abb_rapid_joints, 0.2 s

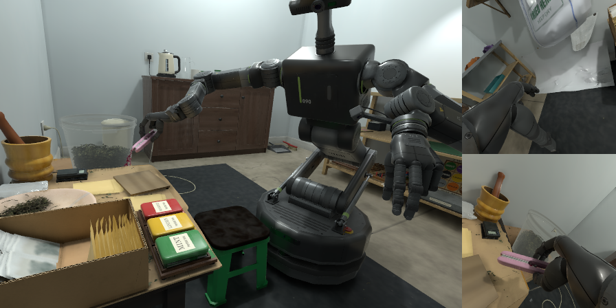R joints 88 70 -82 110 16 -94 114, 578 -496 143, 20 -33 -92, 38 -84 39, 23, tips 9 28 123, 25 65 125, 7 67 125, -11 43 56, -22 42 51. L joints 41 60 -15 130 25 -85 59, 556 348 185, 17 6 -98, -93 -33 -18, 96, tips 14 13 123, 24 -106 124, 6 -106 126, -10 -40 66, -22 -40 59. Torso joints 22. Base. Camera 1096 387 379, -73 -62 -28, -66 75 8
T_ROB_R: MoveAbsJ [87.7,70.5,-81.8,109.9,16.2,-94.0,113.9], vmax, fine, tool0;
T_ROB_R: g_MoveTo 23.2;
T_ROB_R: Set_thumb [8.9,27.8,123.2];
T_ROB_R: Set_index [24.9,65.1,124.9];
T_ROB_R: Set_middle [7.0,66.9,124.6];
T_ROB_R: Set_ring [-10.5,42.9,56.2];
T_ROB_R: Set_little [-22.0,42.0,51.1];
T_ROB_L: MoveAbsJ [41.1,59.7,-15.1,130.1,25.3,-84.5,58.7], vmax, fine, tool0;
T_ROB_L: g_MoveTo 96.0;
T_ROB_L: Set_thumb [14.5,12.7,122.8];
T_ROB_L: Set_index [23.6,-106.1,123.9];
T_ROB_L: Set_middle [5.9,-105.8,125.6];
T_ROB_L: Set_ring [-9.8,-40.4,65.8];
T_ROB_L: Set_little [-21.7,-39.6,59.4];
Set_torso [22.1];
Set_base [0.0,0.0,0.0];

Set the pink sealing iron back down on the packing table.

T_ROB_R: MoveAbsJ [86.5,66.5,-79.0,101.0,20.1,-90.3,119.1], vmax, fine, tool0;
T_ROB_R: g_MoveTo 8.5;
T_ROB_R: Set_thumb [12.5,44.8,118.2];
T_ROB_R: Set_index [23.9,59.0,123.3];
T_ROB_R: Set_middle [6.0,58.0,120.9];
T_ROB_R: Set_ring [-10.2,42.8,56.3];
T_ROB_R: Set_little [-21.4,41.6,51.5];
T_ROB_L: Set_thumb [14.4,13.1,122.7];
T_ROB_L: Set_index [23.6,-105.9,124.7];
T_ROB_L: Set_middle [5.9,-105.6,125.5];
T_ROB_L: Set_ring [-9.8,-40.5,65.9];
T_ROB_L: Set_little [-21.6,-39.5,59.5];
